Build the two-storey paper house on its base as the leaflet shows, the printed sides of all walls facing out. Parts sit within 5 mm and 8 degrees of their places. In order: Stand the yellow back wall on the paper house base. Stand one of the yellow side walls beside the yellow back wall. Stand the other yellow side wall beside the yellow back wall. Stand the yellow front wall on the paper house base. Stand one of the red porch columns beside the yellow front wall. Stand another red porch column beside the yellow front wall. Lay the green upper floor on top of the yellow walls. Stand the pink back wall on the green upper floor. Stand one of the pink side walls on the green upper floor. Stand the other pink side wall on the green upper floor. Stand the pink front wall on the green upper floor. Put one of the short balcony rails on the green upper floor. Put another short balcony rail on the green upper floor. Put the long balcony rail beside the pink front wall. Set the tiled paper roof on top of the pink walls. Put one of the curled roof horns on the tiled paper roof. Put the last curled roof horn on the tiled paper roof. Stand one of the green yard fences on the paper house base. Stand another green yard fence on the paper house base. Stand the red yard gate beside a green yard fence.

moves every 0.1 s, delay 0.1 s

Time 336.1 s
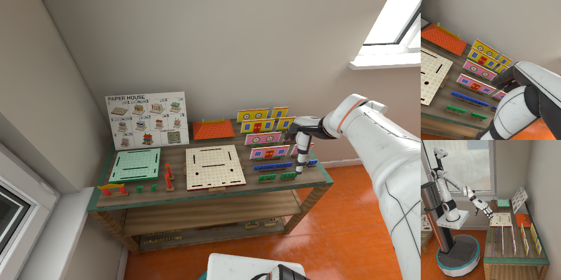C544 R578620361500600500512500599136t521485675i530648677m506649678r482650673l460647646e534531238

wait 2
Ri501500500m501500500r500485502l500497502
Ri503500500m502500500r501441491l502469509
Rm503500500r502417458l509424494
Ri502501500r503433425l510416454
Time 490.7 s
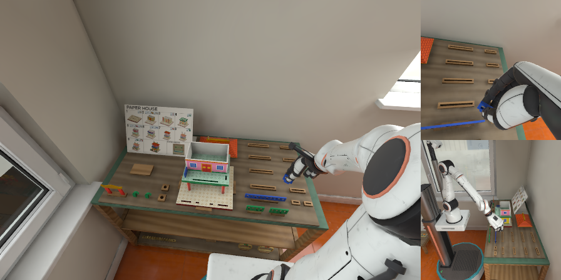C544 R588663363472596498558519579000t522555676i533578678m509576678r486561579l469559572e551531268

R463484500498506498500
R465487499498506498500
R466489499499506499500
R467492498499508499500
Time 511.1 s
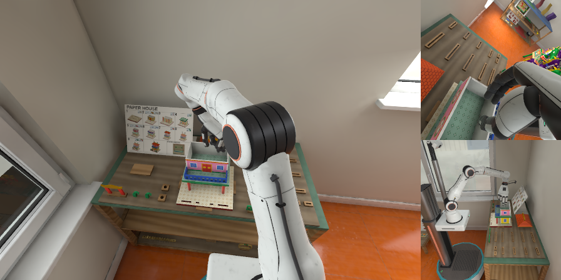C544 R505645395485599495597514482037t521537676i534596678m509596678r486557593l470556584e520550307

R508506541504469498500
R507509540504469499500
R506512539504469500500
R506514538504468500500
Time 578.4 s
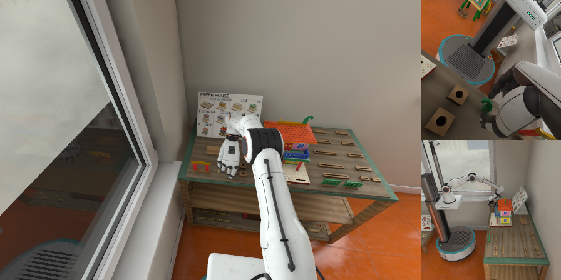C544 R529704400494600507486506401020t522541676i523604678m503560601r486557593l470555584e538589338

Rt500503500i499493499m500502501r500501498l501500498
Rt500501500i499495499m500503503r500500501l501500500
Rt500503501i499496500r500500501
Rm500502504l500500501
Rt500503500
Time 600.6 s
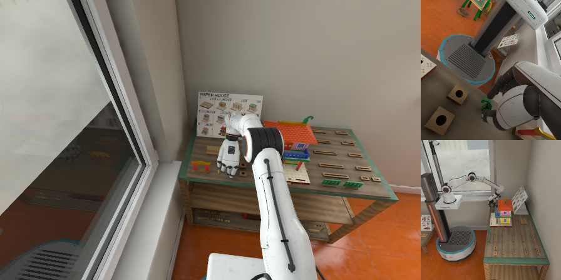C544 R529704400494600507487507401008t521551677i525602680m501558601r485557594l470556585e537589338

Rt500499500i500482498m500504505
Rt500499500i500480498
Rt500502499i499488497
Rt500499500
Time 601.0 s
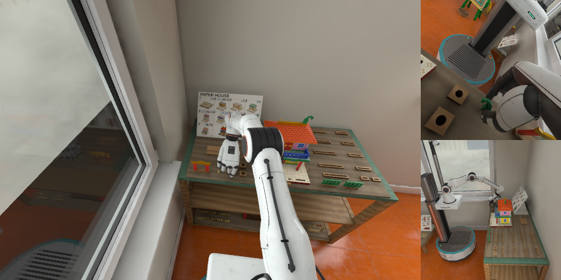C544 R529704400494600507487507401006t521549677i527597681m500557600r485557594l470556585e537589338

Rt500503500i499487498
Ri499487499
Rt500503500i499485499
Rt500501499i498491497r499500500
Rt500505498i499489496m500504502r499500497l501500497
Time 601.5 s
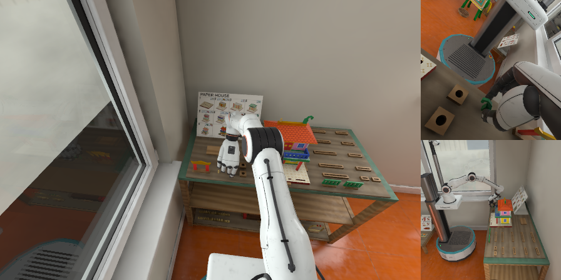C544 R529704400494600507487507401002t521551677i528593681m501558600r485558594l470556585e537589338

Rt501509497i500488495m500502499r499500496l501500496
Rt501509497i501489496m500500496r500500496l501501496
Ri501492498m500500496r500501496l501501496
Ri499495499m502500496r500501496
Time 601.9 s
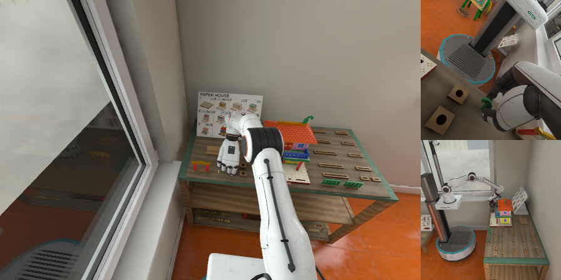C544 R529704400494600508487507401000t521554676i529583676m501559598r484557590l469556581e537589338

R501499498t501508498i497496499m503500496r500501496l501501497
Rm503501497r500501496l501501497
Ri498496499m503501498r501501496l501501497
Rt502509497i499495498m502502498r501501496l500501497
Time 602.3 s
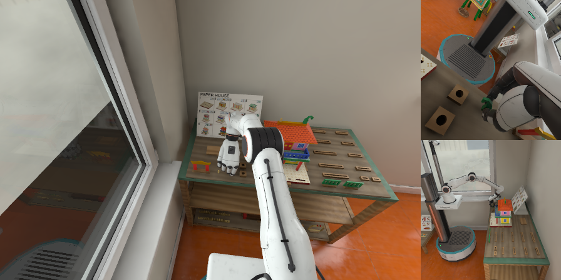C544 R529704400494600508487507401000t521553676i527582677m504559593r484558585l469558577e537589338

Ri499495498m502502498r500501496l500501497
Rr500501497l500501497
R500497498t501509498i499495499m501502499r500502498
R500492498m501502499l501500499
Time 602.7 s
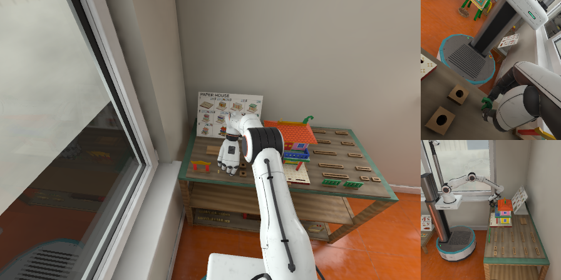C544 R529704400494600508487507401000t521554676i525582676m507561591r485559581l468560573e537589338

R500486498m501502499
R500482498i500493498
R502477500500497500500
R507470503500488499500t501508497i500492497m501500500
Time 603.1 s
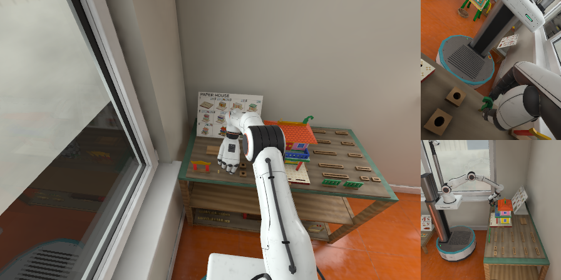C544 R529699400494600508487507401000t520555676i524583677m508564589r486561580l469560572e537585336

R512465506500479499500
R515465508500473499500
R517467510500469498500
R518469511500468497500
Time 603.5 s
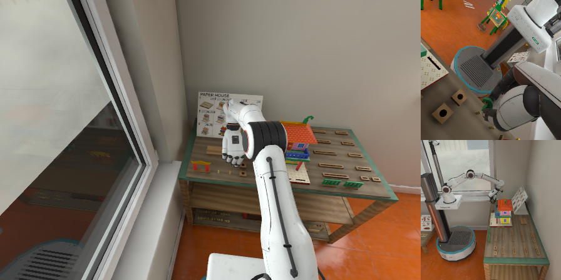C544 R533685402492599507515508401000t519555675i523583677m509564589r486561580l469560572e536580334

R518469511500467497500
R519469512500467498500
R519469513500467498500t501508498i501492498
R521469514500467499500
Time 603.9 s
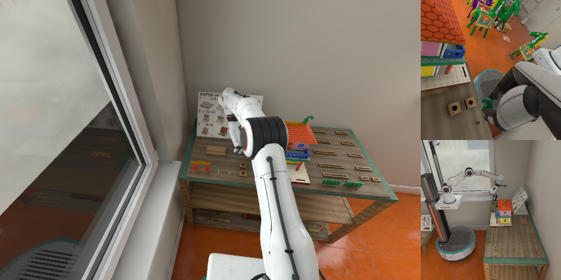C544 R541671407491600503560508421000t519555675i523583677m509564589r486561580l469560572e534573330

R521469515500467499500
R522468517500467500500
R521469517499468500500
R523468518499468500500
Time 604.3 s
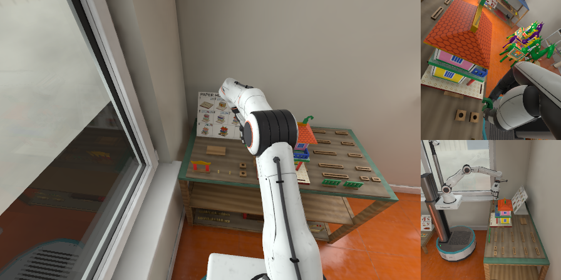C544 R550658414490599498591508460000t518555676i523583677m509564589r486561580l469560572e535564325

R523468519500468501500t500508498
R524469518500467501500
R525470517500467501500
R525471516501468502500
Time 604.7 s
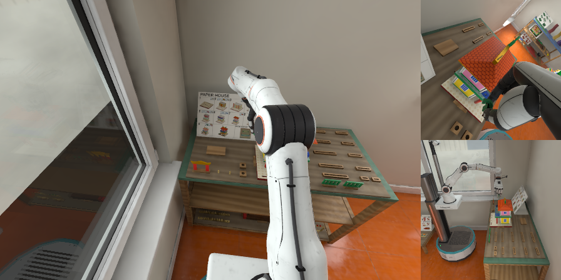C544 R560645422491599490599510508000t517555676i523583677m509564589r486561580l469560572e539557319

R526472514502468502500
R527474511503468502500
R526476509503469503500
R527479508503470503500
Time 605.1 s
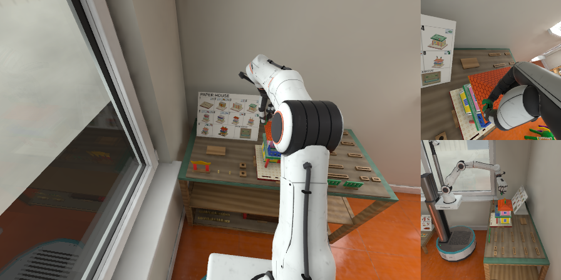C544 R571633428494599486583513554000t517555676i523583677m509564589r486561580l469560572e545551312

R527482507505471502500
R525486505506471502500
R524490504506472502500
R523496503507474502500
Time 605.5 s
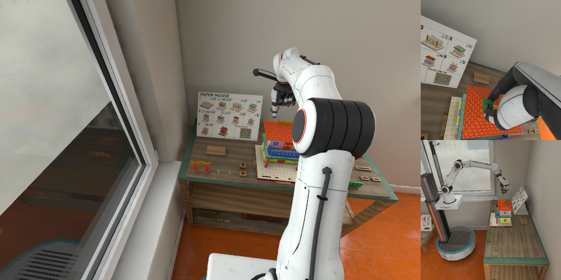C544 R582626431497599487550512586000t517555676i523583677m509564589r486561580l469560572e552548307

R521500502508476501500
R517502500509481501500
R513503499508487501500
R507502499505494500500
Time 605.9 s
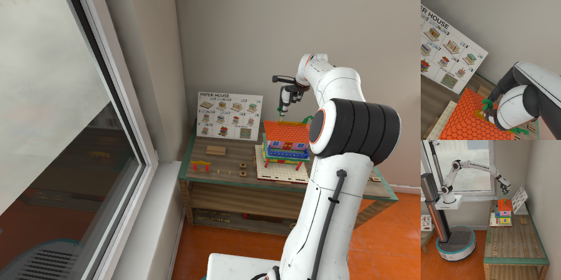C544 R591626433500600496516504599000t517555676i523583677m509564589r486561580l469560572e558547304

hold
R499500499
hold
R500499498500501501500
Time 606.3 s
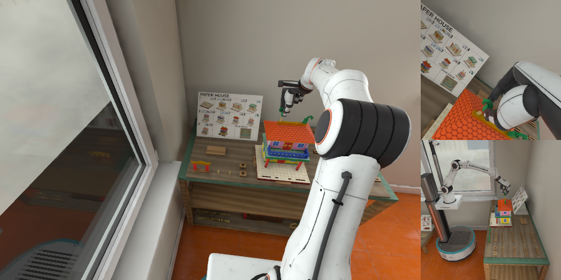C544 R592627433500600500510500599000t517555676i523583677m509564589r486561580l469560572e559546303

R500499498501504501500
R499500497503507501500
R497501496504510501500
R497501495504511501500
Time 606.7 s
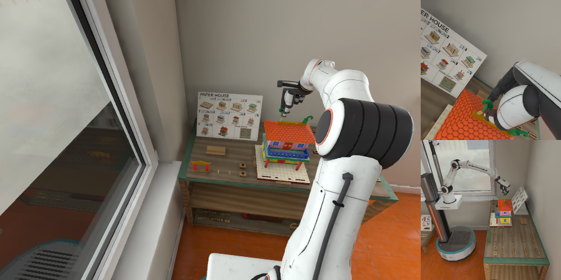C544 R592627433499600502516498599000t517555676i523583677m509564589r486561580l469560572e559545302

R498501496503508500500
R499500497501505500500
R500500498500503500500
R500499499
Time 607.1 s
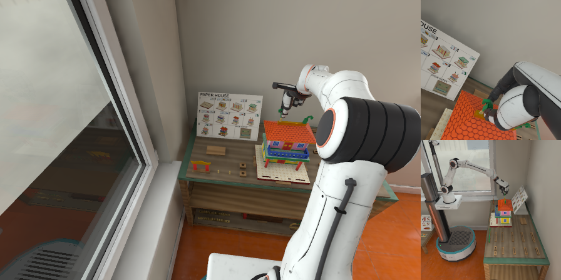C544 R591628432498600506529494596000t517555676i523583677m509564589r486561580l469560572e557543299

hold
hold
R500500499
R500501499500499499500
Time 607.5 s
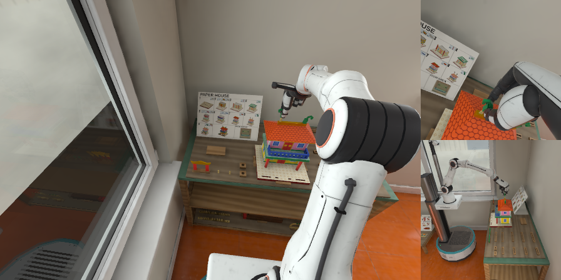C544 R591628432498600506530494595000t517555676i523583677m509564589r486561580l469560572e556542298

R500502500
R500502500
R500502499
R500503498
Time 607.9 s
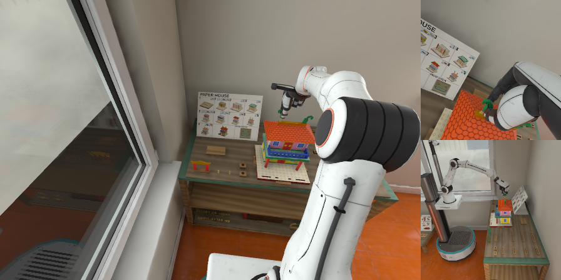C544 R591629432499600506529494596000t517555676i523583677m509564589r486561580l469560572e556543299

R500503498
R500503499
R500504499
R500505499
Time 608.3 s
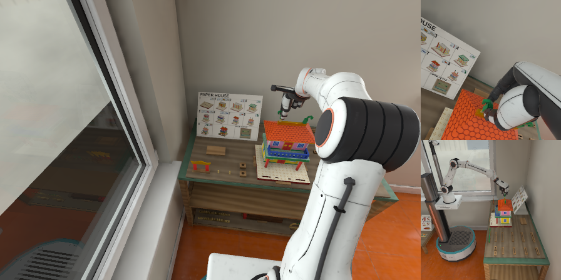C544 R591631432499600506529494596000t517555676i523583677m509564589r486561580l469560572e556543299

R500504499
R500504499
R500504499
R500505499
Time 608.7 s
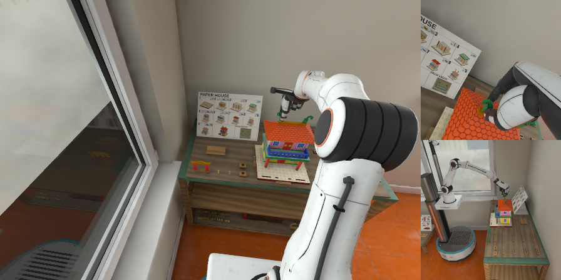C544 R591633432499600506529494596000t517555676i523583677m509564589r486561580l469560572e557543300

R500503498
R500501498
R500499499
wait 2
R500499499500497500500
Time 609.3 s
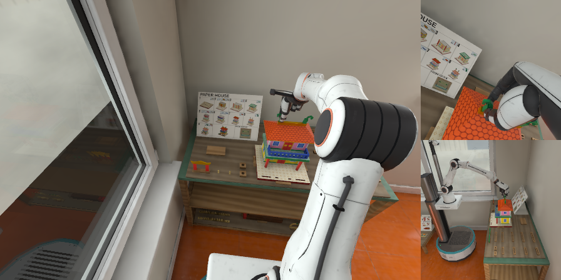C544 R591635432499600506529494596000t517555676i523583677m509564589r486561580l469560572e557544300

R500499499500495500500
hold
hold
hold
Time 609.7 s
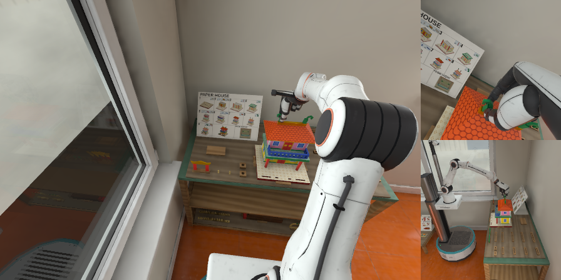C544 R591635432499600506524494597000t517555676i523583677m509564589r486561580l469560572e557544300

R500498499t501504499i501495499
Rt499500500i500499500
Rt500499500i500501500
Rt500498500i499502500
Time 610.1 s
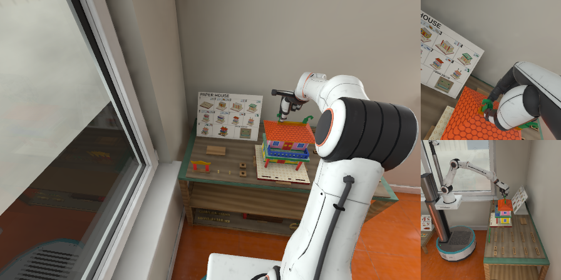C544 R591634432499600506525494597000t516554676i523583677m509564589r486561580l469560572e557544300

Rt501498500i500502500
Rt501497500i500503500
Rt502490500i499507500m500499506r500499502l501498504
Rt503491500r500497509l500498504
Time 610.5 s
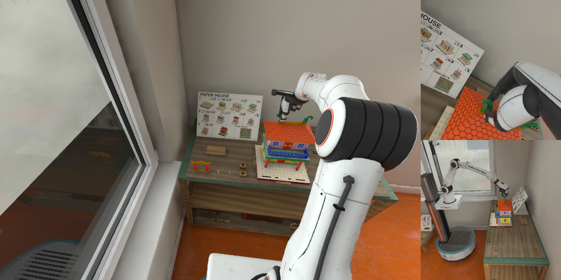C544 R591634432499600506525494597002t517551676i523586677m509564589r486561580l469560572e557544300

Rt503493501i499503501m500499511r500499507l501497508
Rr500499504l500499505
Rt501499500m499501505r500500503l500500504
Rt501500500m499500503r500500503l501500502
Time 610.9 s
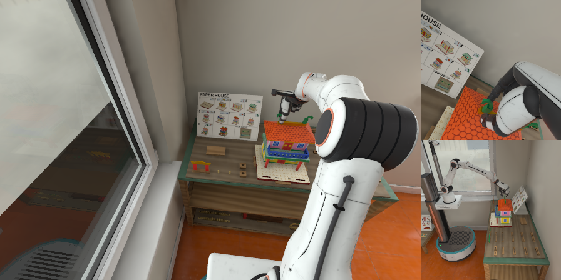C544 R591634432499600506525494597014t520542677i522592678m509562600r486558587l469556580e557544300

Ri499500500m500500503r500500503l501500502
Rm500500503r500500503l501500502
Rm500500502l500500502
Rm500500502r500499502
R500495498r500499502l501499501
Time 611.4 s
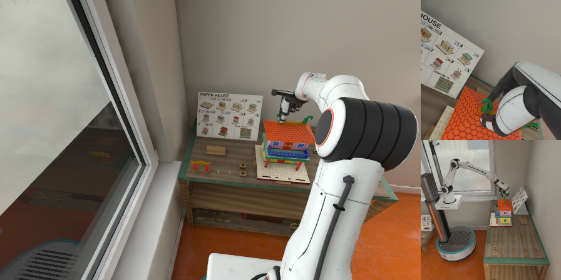C544 R591634432499600506525494597014t521542677i521592678m509562604r486558592l469556583e557544300

R500490498l501499501
R500484499
R500480499
R500477499
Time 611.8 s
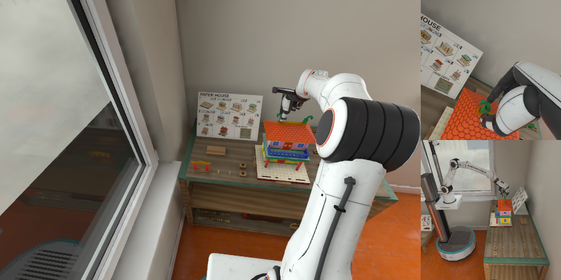C544 R591631432499600506525494597014t521542677i521592678m509562606r486557594l470555585e557543299

R500476499
R500483499
R500493499
hold
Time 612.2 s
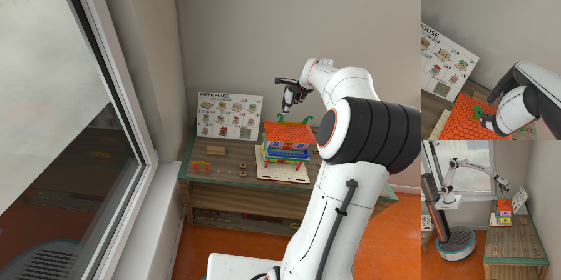C544 R591622432499600506525494597014t521542677i521592678m509562606r486557594l470555585e557542298

hold
Ri501500500m499500500
Rt500497501i501504501m499500502
Rt500483503i500520503m498501520
Rt500464503i504536503m497525553
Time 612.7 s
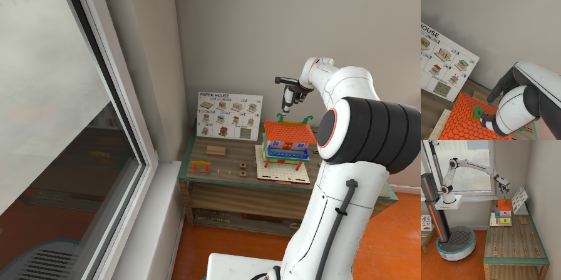C544 R591622432499600506525494597015t521541677i522593679m508562606r486557594l470555585e557542298

Rt501457499i509541499m499569565
Rt501462495i508532496m501580544
Ri507520495m503549514
Rm502524500
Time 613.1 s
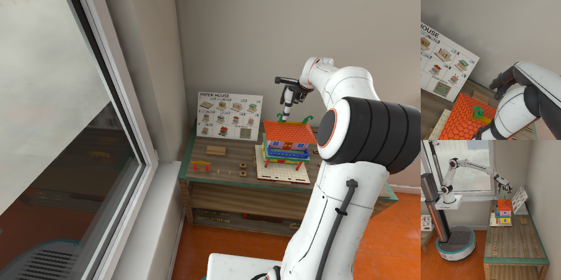C544 R591622432499600506525494597116t521495678i530639680m507625677r486557594l470555585e557542298

Rt500497499i502503499
hold
Rm500502500
hold
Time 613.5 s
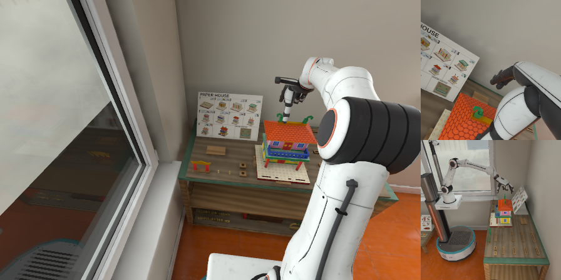C544 R591622432499600506525494597136t521485675i534649677m509649678r486557594l470555585e557542298

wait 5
R507502486500499500500t500507501i500495501m500498500
R515505471499497500500t500512501i500489501m500492500
R522508457499497500500t500516501i500485501m500487500
R525510449498497500500t500513500i500488500m500487500
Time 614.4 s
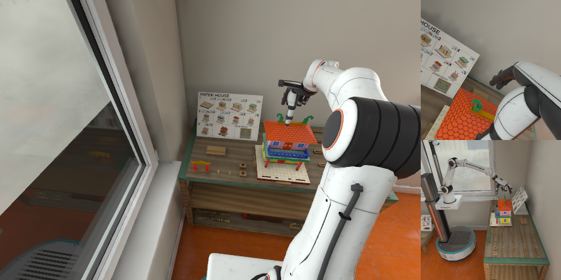C544 R595623426499600506523495597131t522492676i533642678m509646678r486557594l470555585e557540294

R526514446498496500500t500513500i500488500m500487500
R525517447497496500500t500514500i500488500m500488500
R524520448497497500500t500516500i500488500m500488500
R522520450497497500500t500513500i500488500m500488500
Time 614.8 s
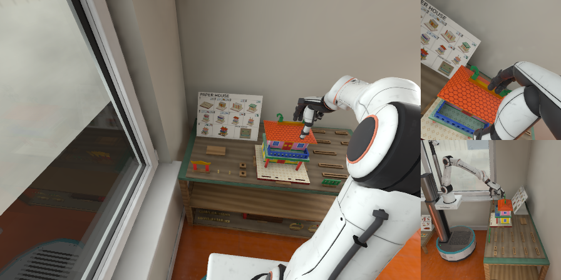C544 R605629404500600504517496598094t522510676i533624678m509628678r486557594l470555585e557535282

R517516459497497500500t500510500i500488500m500488500
R512512471497497500500t500508500i500488500m500488500
R506506485t500508500i500488500m500488500
Rt500508500i500488500m500488500
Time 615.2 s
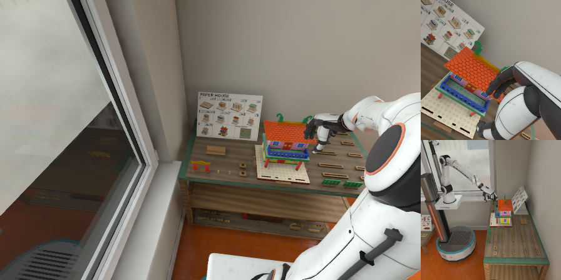C544 R613636386500600502513498599064t522525677i533608678m509612678r486557594l470555585e557533275

R500499499t500509500i500494500m500488500
Rt500508500i500495500m500490500
Rt500502500i500496500m500495500
Rt500503500i500497500m500498500
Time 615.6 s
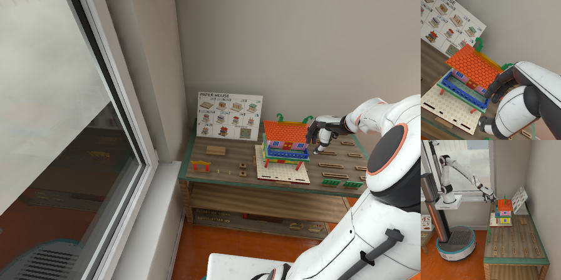C544 R614637385499600500513500599040t522536677i533597678m509597678r486557594l470555585e557533275

Rt500502499i500498499m500499499r500500499l500500499
R501500499t499500500i500499500m501500500r500500499l501500500
R504502498499501499500t500503500i500498500m500498500r500500499l500500499
R509505497499503498500t500507499i500496500m500496500r500500496l501501497
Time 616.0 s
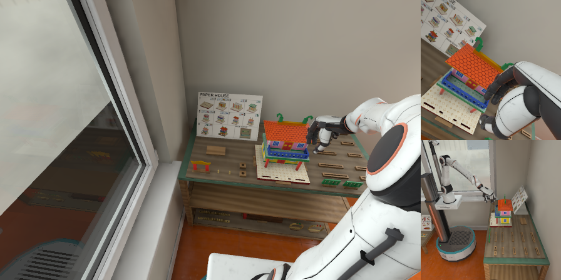C544 R614637385500600500513500599035t521538676i533594678m509595677r486557593l470555584e558533275

R514508496498504497500t500501500i500501500m500500501r500500501l500500501
R520510494498505496500
R524512494498506494500t500496501m500502500
R528514493498507493500
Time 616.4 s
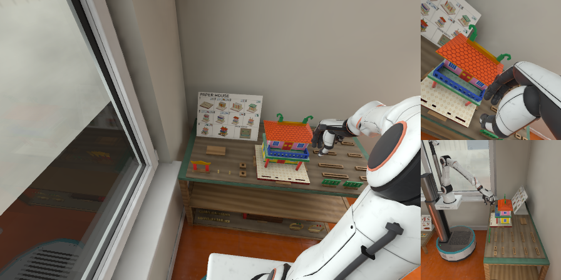C544 R622641383504600497520502598033t521540676i533594678m509594678r486557594l470555585e559534277

R532514493498507493500
R535515493498508492500
R536515494499508490500
R537514495501507489500
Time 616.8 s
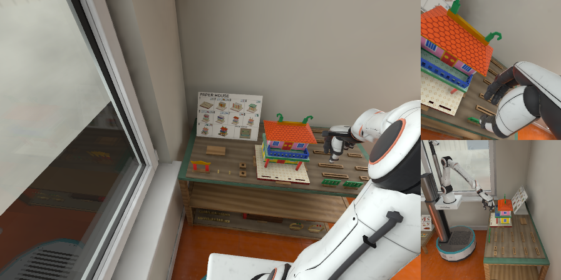C544 R637648380514599493531503595034t521539677i533594678m509594678r486557594l470555585e563536280

R539514496502506489500
R538514498503505490500
R535513500504504490500
R532512502505503490500
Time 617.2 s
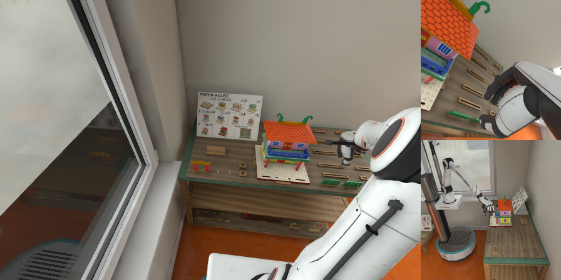C544 R654655379527596494539495592034t521539677i533594678m509594678r486557594l470555585e569539284

R528512505507501491500
R523513507508498493500
R519514508508497495500
R512515509508495497500
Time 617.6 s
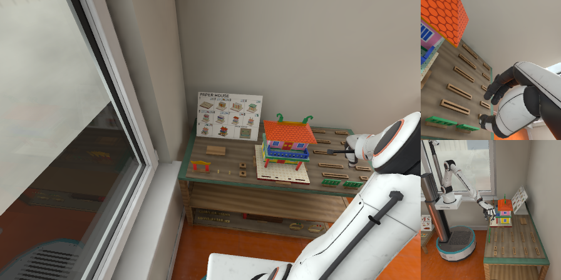C544 R666661383537593502539482590034t521539677i533594678m509594678r486557594l470555585e575543289

R504517511509493500500
R498519510509492502500
R494521509508491504500
R493521506508490505500
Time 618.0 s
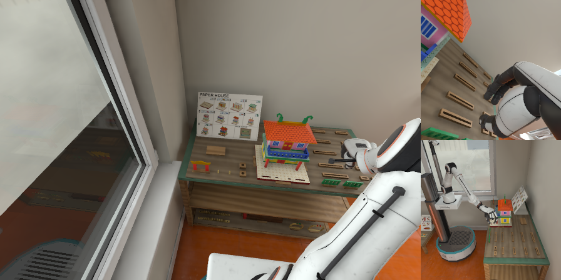C544 R668669388535592517529472591034t521539677i533594678m509594678r486557594l470555585e582549292

R497522500507489505500
R502521493507489505500
R503520488506489506500
R501519486505490506500
